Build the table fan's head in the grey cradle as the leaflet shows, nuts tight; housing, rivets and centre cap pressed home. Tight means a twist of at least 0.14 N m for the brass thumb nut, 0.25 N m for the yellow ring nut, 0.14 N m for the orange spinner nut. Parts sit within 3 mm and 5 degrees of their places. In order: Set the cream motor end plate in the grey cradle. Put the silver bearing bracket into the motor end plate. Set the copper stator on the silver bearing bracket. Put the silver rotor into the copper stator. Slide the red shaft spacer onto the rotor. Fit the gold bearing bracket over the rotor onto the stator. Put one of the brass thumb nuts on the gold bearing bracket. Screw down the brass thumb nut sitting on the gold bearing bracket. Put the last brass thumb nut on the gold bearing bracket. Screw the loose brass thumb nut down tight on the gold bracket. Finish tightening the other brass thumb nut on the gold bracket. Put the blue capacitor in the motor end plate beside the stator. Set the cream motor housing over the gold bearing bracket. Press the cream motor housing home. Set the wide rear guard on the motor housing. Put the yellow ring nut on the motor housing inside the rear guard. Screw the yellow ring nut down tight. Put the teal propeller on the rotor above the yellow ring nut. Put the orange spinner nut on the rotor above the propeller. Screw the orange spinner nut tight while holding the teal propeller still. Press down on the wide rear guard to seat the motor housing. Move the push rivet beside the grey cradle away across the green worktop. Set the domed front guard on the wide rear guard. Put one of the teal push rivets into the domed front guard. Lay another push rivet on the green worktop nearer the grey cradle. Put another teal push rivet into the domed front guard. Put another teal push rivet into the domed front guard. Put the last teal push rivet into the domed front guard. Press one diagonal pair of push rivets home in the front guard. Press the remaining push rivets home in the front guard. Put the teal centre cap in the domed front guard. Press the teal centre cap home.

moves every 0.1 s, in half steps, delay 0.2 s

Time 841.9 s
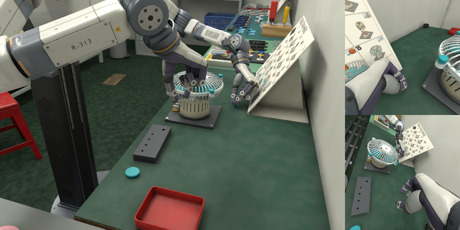C529 R505564394500600500575500566010t515529624i515564625m507543574r490540566l479539560e413539355 L557607472459584464435500576000t515460624i517452625m506456572r490460564l479461557e510559571

Lt500495499m500500501r500500501l500500501
Lt501494498i501504498
Lt501495499
Lt501496499i500502499
Lt501498500i500498501m500500501
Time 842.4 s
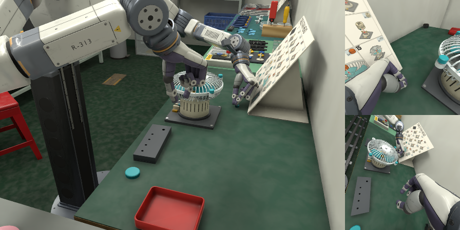C529 R505564394500600500575500566010t515529624i515564625m507543574r490540566l479539560e413539355 L557607472459584464435500576000t514458625i517451625m506456572r490460564l479461558e510559571

Lr500500501l500500501
Lm500500502
Lt501494498i500503499m500500501r500500501
Lt501494498i500505499m500500499
Lt501493498r500500499l500500499
